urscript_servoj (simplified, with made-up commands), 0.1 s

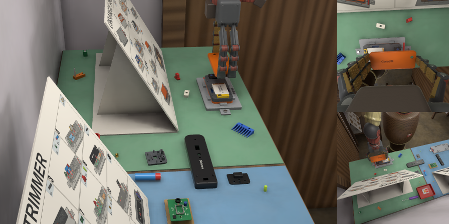R joints 54 17 39 93 -1 31 -40, 340 -422 872, -1 0 -100, -23 -97 0, 121. Torso joints 250. Base. Camera 839 572 1418, -29 -80 -53, -94 33 2
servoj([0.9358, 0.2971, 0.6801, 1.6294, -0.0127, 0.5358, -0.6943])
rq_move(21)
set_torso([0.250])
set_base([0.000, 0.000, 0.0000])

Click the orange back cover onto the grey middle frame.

servoj([0.8866, 0.3083, 0.7035, 1.6401, 0.0080, 0.4941, -0.6649])
rq_move(38)
set_base([0.000, 0.000, 0.0003])
